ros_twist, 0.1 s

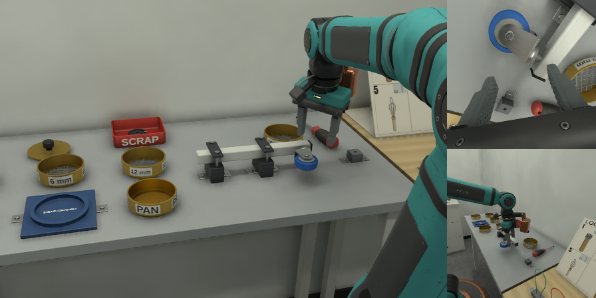R 436 31 99, 14 -2 -99, 55 83 6, 62. Camera -563 258 576, 89 -2 -46, -1 -100 2

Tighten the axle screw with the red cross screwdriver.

twist: {linear: {x: 0.088, y: -0.053, z: 0.011}, angular: {x: -0.10, y: -0.32, z: 0.62}}
gripper: {position: 0.062}
